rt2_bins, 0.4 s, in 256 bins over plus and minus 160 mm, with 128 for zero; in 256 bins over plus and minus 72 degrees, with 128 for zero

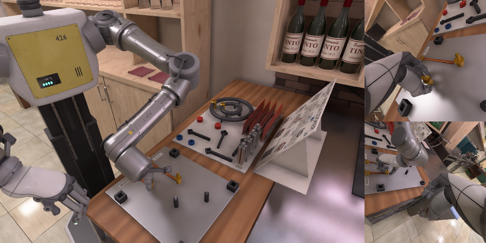R 564 -177 221, 0 0 -100, 64 77 0, 38, tips 14 24 134, 25 78 135, 6 78 135, -11 78 131. L 492 75 40, 0 1 -100, 85 -52 -1, 28, tips 15 -29 134, 26 -73 136, 6 -73 136, -11 -43 71. Base. Camera 990 -165 676, -63 52 -58, 66 75 -5

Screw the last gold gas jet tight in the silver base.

0 128 128 128 128 128 128 161 128 128 128 128 128 128 128 128 128 128 128 128 128 128 128 128 127 207 185 128 128 128 128 128 128 128 128 128 128 128 128 128 128 128
